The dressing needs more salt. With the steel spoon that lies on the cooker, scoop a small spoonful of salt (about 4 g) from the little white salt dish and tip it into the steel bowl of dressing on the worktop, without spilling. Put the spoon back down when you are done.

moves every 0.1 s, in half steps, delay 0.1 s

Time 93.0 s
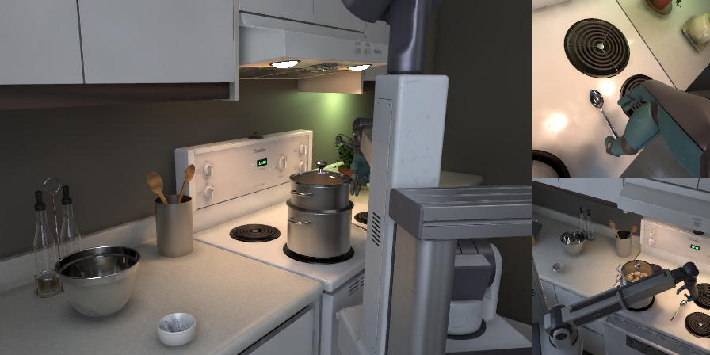C512 R575598640476586455531551581061t515510622i524586623m507585623r492531578l482532570e583548616

Ri500499500
hold
hold
hold
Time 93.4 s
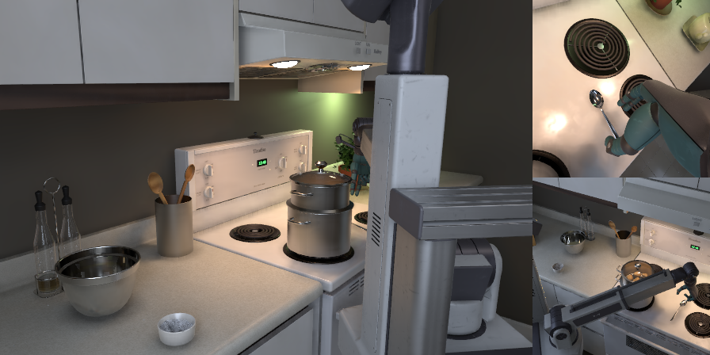C512 R575598640476586455531551581060t515510622i524585623m507585623r492531578l482532570e583548616

hold
hold
hold
hold
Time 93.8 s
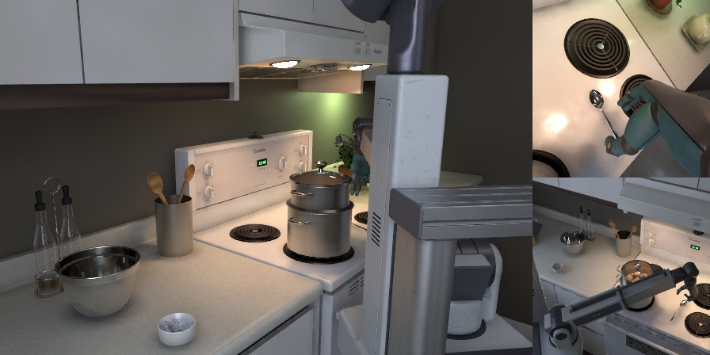C512 R575598640476586455531551581060t515510622i524585623m507585623r492531578l482532570e583548616

hold
hold
hold
hold
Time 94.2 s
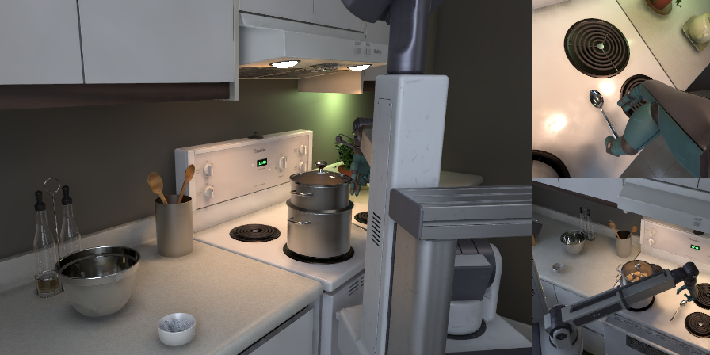C512 R575598640476586455531551581060t515510622i524585623m507585623r492531578l482532570e583548616

done
